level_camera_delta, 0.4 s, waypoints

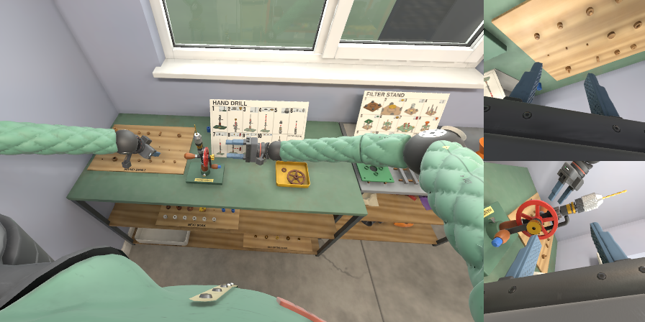R -54 690 599, -100 0 5, 1 -100 7, 70. L -407 727 629, 4 83 56, -79 -32 53, 60. Base. Camera 896, 0 79 61, 100 0 0

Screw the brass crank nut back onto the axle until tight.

done
